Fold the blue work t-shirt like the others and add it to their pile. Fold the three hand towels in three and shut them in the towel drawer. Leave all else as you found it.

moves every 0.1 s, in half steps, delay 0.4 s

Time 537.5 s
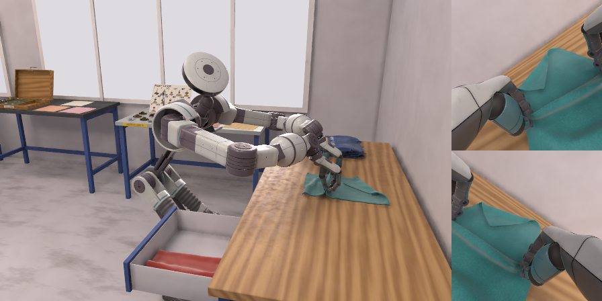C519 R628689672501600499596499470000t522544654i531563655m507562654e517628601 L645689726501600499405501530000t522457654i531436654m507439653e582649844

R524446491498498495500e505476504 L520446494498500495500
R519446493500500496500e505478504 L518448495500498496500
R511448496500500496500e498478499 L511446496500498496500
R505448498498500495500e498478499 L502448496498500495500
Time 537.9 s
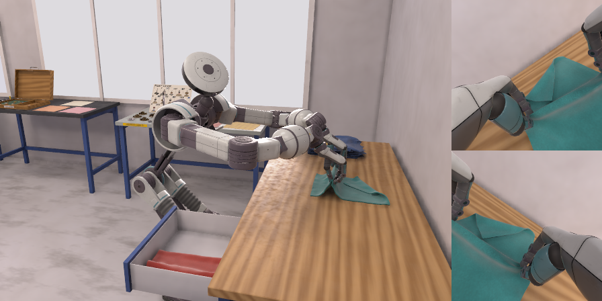C519 R634676670504600498596495471000t522544654i531563655m507562654e519620602 L651676724505600498404505529000t522457653i531436654m507439653e585644841

R498446499498500495500e496474498 L496444500498500495500
R490446502498498495500e490472493 L489446504500498496500i498522489
R486444502498498495500 L485446504500498496500
R483446503498500495500 L481446502498500495500
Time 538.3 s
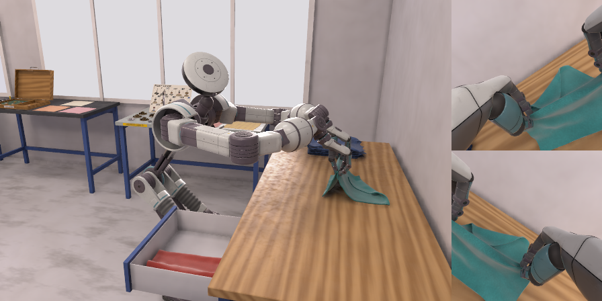C519 R637664668508600498596492472000t522544654i531563655m507562654e519615602 L654664723508600498404508528000t522457653i531436654m507438653e586640839

R482446505500500496500 L479446503498500495500
R480446506500498496500 L477446507500500496500i500523489e500472509
R478448505497498496500e487470494 L475446506500500496500e500472509
R478446505497500496500e487468494 L475446506500498496500
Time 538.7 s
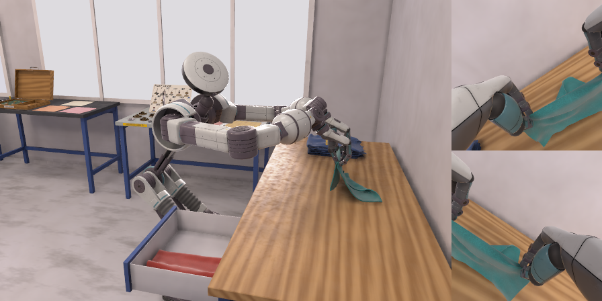C519 R635652669512599496595488473000t522545653i531563655m507562654e517610601 L651652724512599497405512527000t521456653i529436654m507439653e587636839

R477446507500500496500e487470494 L477448507499498497500
R477450507499500497500 L477450507499500497500
R475452506499498497500 L472452507499500497500
R474454508499498497500 L471452506500500496500
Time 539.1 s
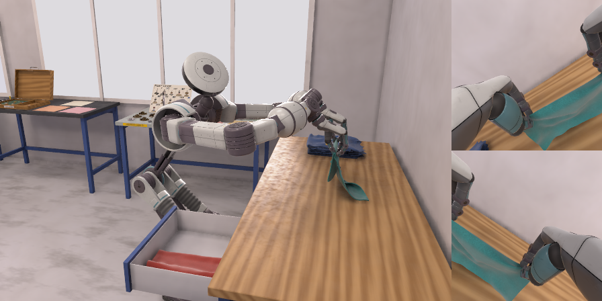C519 R631640670516599495595484473000t522545653i531563655m507562654e514604599 L646640725516599496405517527000t521456653i529436654m507439653e587631841

R471452506497500496500 L471452506500500496500
R470452508497500496500 L468452507499500497500
R471458506499500497500e486476496 L470458508499498497500
R474464508499500497500e486476496 L472464507499498497500
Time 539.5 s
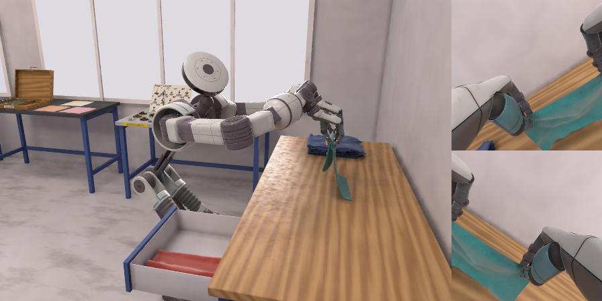C519 R627631671518598495595481474000t522545653i531563655m507562654e512600598 L642631727518598495405519526000t521456653i529436654m507439653e587628841

R478470505e490482498 L478472505
R482476505501500498500e491490496 L482478505501500498500
R487484505e493492497 L487482505
R490490502e493490497 L490486502
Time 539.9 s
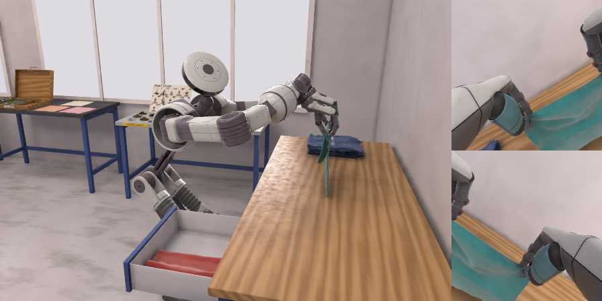C519 R619619673522597493594477475000t522545653i531563655m507562654e508594597 L634619728522597494406523525000t521456653i529435654m507439653e587624842

R496494500e495492497 L495494502
hold
R500502500
hold
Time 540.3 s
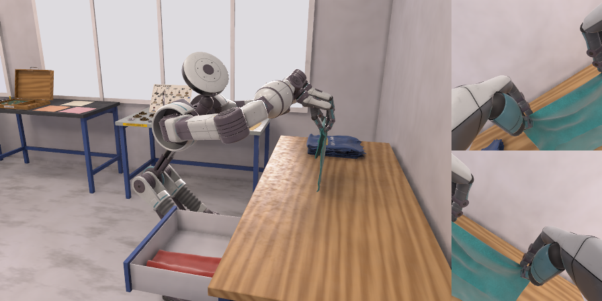C519 R616615674523597494594476474000t522545653i531563655m507562654e507593596 L631615729523597494406524525000t521456653i529435654m507438654e587622842

hold
hold
hold
hold
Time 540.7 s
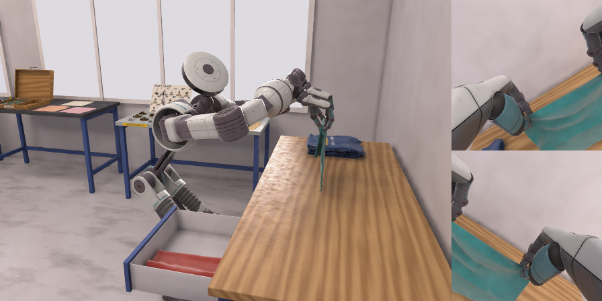C519 R615614674523597494594476474000t522545653i531563655m507562654e506592596 L630614730523597494406524525000t521456653i529435654m507438654e587622842

hold
hold
hold
hold
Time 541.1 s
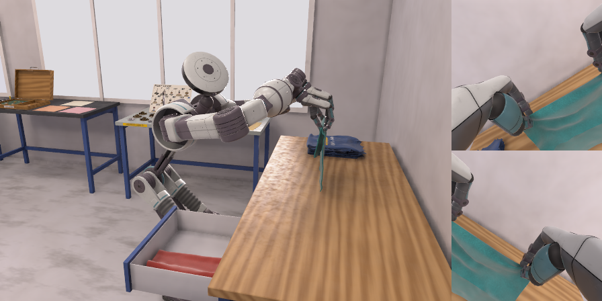C519 R615614674523597494594476474000t522545653i531563655m507562654e506592596 L630614730523597494406524525000t521456653i529435654m507438654e587622842

hold
hold
hold
hold
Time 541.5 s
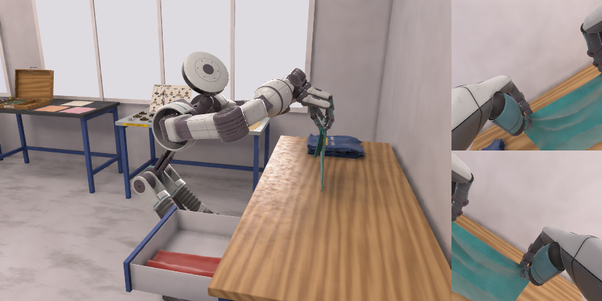C519 R615614674523597494594476474000t522545653i531563655m507562654e506592596 L630614730523597494406524525000t521456653i529435654m507438654e587622842

hold
hold
hold
hold
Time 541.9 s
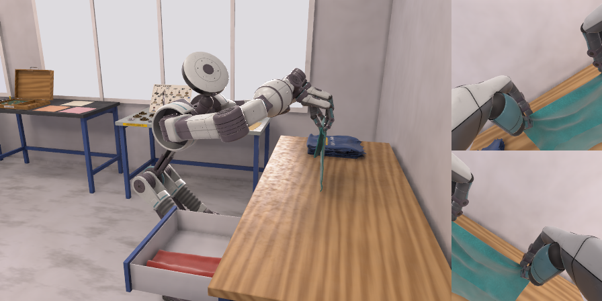C519 R615614674523597494594476474000t522545653i531563655m507562654e506592596 L630614730523597494406524525000t521456653i529435654m507438654e587622842

hold
hold
R503506499 L503506499
R505516498 L505516498
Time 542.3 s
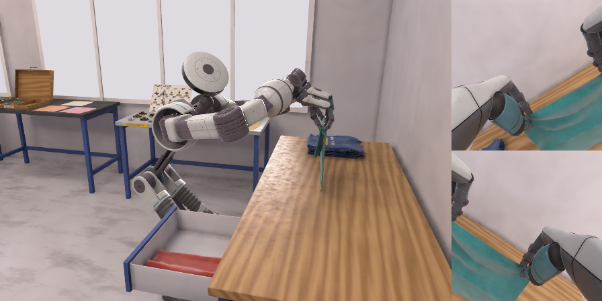C519 R615614674523597494594476474000t522545653i531563655m507562654e506592596 L630614730523597494406524525000t521456653i529435654m507438654e587622842

R508526497 L510526498
R511532494499498502500 L513532495499500502500
R519538493 L520536494
R525540494 L525540494e497516507
R532542493502500501500 L530542492e497514505
R536538490 L535540492499500502500
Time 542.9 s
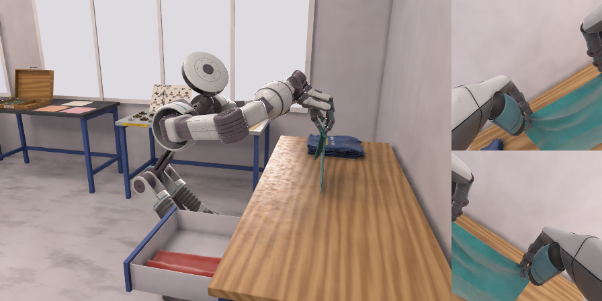C519 R616618674523597494594476474000t522545653i531563655m507563654e507594596 L631618729523597494406523525000t521456653i529435654m507438654e586623842

R538536489 L538538489
R540538490500500500500e517514510 L540538490
R540536490 L540536490500502500500
R537536491500500500500 L537536491
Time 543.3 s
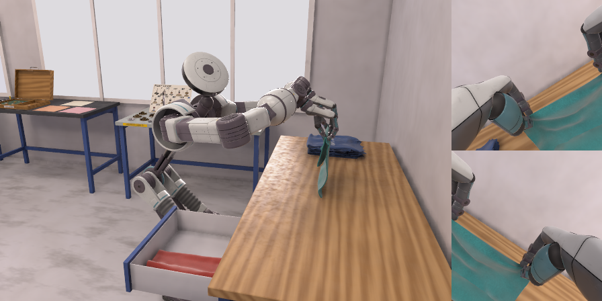C519 R623627672521598494594478475000t522545653i531563655m507562654e510600597 L638627727522597494406522525000t521456653i529435654m507438653e586628842

R538538489 L537536491500500500500
R538536489500500500500 L538536489
R537536491 L538536489
R537536491500500500500e515512511 L537536491500500500500
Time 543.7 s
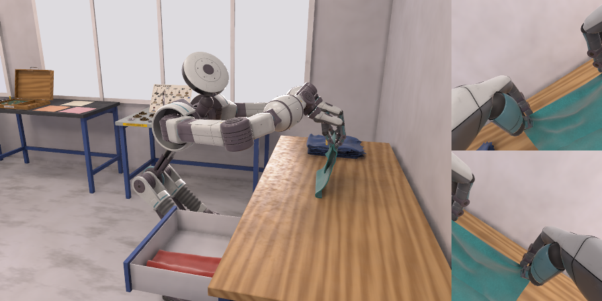C519 R630634670521598494595479475000t522545653i531563655m507562654e512602598 L645634725520598494406521526000t521456653i529435654m507439653e587630841

R538534489 L537536491e504506491
R537534491 L537536491e504510486
R538536489500500500500 L539534492e503512488
R538536489 L540536490500500500500
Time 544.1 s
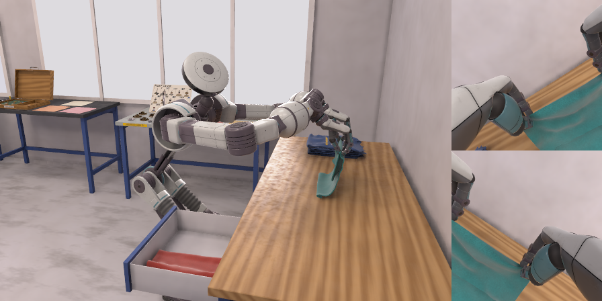C519 R639643668519598495595480475000t522545653i531563655m507562654e516608601 L654642723519598494405520526000t521456653i529435654m507439653e588634838

R540536490 L540536490
R540534490 L540534490
R538534489 L540532490499500497500
R537532491499500497500 L537532491
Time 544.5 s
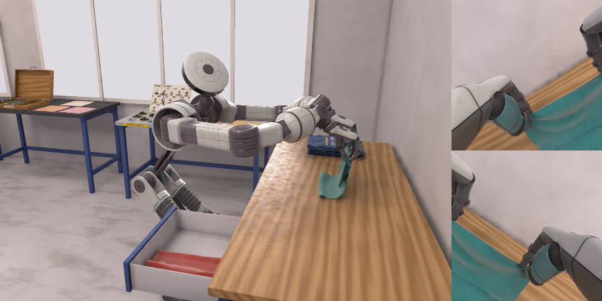C519 R648651665518598495595481475000t522545653i531563655m507562654e521612605 L663651721519598495405520526000t521456653i529435654m507439653e589637834

R536530490 L533530491499500497500
R532528493e513512515 L530526492
R525520494499500497500e508506511 L526520492499500497500
R520514494 L520516494
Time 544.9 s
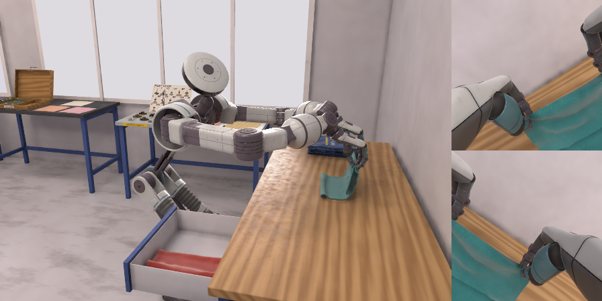C519 R657659663519598495595481475000t522545653i531563655m507562654e525617609 L672659718519598495405519526000t521456653i529435654m507439653e590641830

R515512496 L515512496
R512508499501500498500 L512510499
R505504498
R501502498
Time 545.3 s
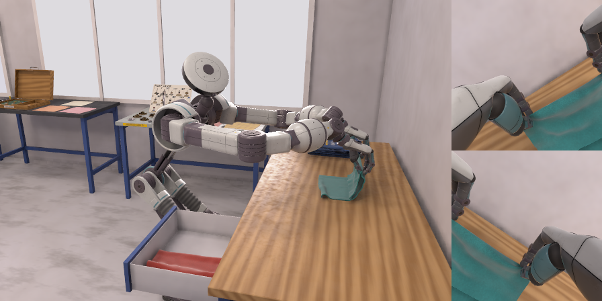C519 R663664661519598494595480475000t522545653i531563655m507563654e528619612 L678664716520598495405520526000t521456653i529435654m507439653e591643827

L500500500
L500500500
hold
hold
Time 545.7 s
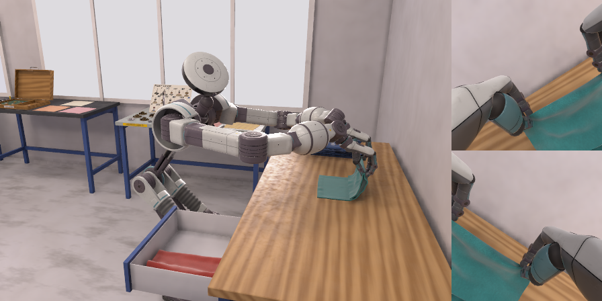C519 R666666661520598494595479475000t522545653i531563655m507563654e529620613 L680666716520598495406521525000t521456653i529435654m507439653e591643826

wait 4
R495502502499500497500 L495504502499500497500
R488506503 L487506505
R478510505499500497500 L477510507499500497500
R470512508500502496500 L472512509498500495500
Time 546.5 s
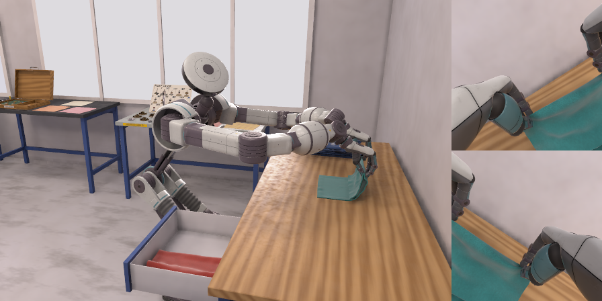C519 R665666661520598494595479475000t522545653i531563655m507563654e529620613 L680666716520598494406521525000t521456653i529435654m507439653e591643826

R463514509499502493500e476508476 L464516510499500493500e487504533
R457514511499500493500e475506473 L456516513499500493500
R453512511498500495500e476508476 L452512513498500495500
R452514513498500495500e472510474 L452512513498500495500
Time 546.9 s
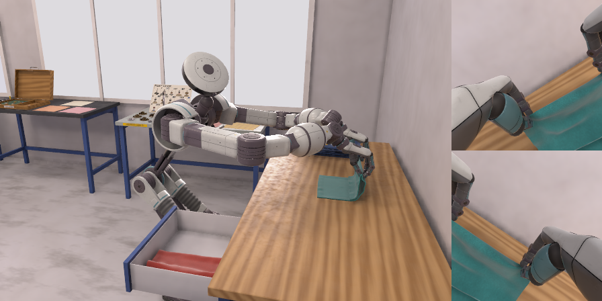C519 R661668662523597494594476475000t522545653i531563655m507563654e526622609 L676668717523597493406524525000t521456653i529435654m507438654e589645830

R452514513498500495500m500488494 L453512511498500495500
R452514513499500497500 L452514513500500496500
R455512512499500497500 L453512511499500497500
R455514512499500497500t504537484e478508481 L452514513499500497500
